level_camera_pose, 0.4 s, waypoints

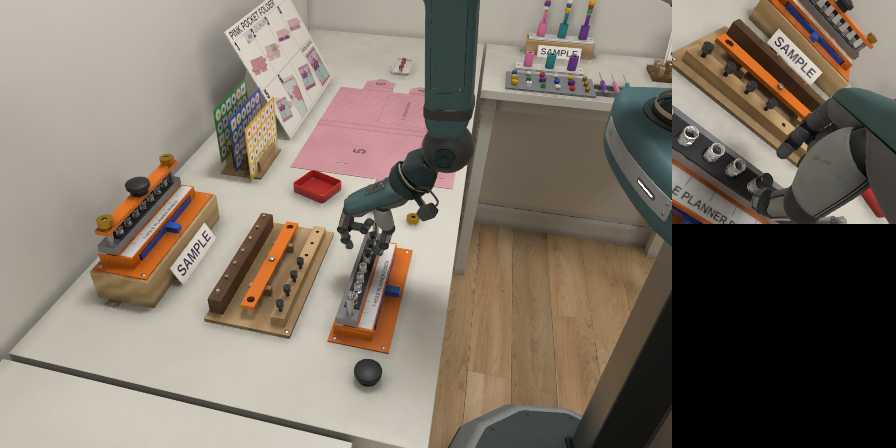R 49 604 735, -2 100 1, -96 -2 30, 22, tips 15 21 124, 15 73 126, 6 43 74. Base. Camera 1486, 0 60 80, 100 0 0
R512651434498600501404498530022t500500500i500500500m500500500 B500500500

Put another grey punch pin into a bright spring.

R489652436500600500403500526022
